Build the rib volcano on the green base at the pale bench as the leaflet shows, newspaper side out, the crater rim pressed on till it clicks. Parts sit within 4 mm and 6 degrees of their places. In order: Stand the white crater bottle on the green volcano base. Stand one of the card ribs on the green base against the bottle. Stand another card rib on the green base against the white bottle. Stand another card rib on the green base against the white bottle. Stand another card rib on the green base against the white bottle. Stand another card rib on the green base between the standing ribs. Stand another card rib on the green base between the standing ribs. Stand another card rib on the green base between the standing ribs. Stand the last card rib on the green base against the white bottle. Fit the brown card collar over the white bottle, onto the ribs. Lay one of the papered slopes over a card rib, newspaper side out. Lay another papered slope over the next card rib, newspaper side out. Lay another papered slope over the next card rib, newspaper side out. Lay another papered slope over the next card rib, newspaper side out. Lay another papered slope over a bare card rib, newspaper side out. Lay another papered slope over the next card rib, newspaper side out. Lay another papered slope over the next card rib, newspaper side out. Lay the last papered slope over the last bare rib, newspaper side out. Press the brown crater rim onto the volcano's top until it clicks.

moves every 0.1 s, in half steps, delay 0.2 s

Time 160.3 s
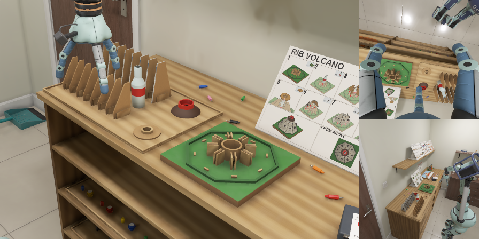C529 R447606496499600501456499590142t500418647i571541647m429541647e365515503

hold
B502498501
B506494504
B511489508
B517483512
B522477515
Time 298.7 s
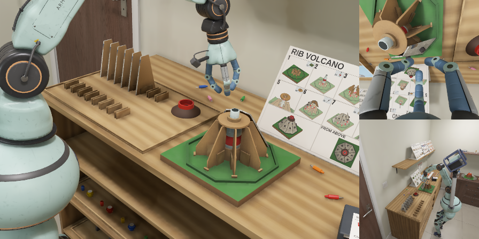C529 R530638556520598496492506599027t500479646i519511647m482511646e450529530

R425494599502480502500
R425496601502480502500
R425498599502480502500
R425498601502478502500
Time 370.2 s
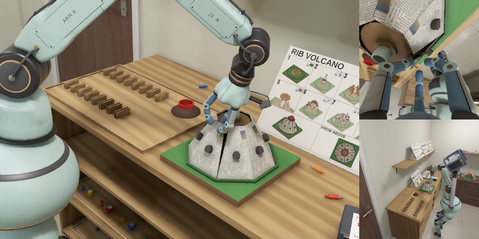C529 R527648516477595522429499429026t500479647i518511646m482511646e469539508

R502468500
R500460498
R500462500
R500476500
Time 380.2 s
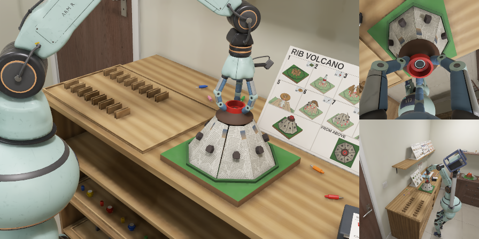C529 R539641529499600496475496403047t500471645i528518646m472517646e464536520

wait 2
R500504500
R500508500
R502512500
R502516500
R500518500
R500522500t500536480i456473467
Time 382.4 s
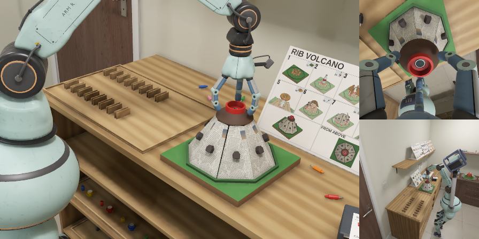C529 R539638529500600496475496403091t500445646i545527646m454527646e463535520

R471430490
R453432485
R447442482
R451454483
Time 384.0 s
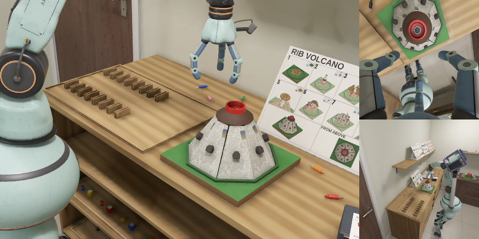C529 R524615524500600496475496403090t500447646i546527647m454527646e443522516

done
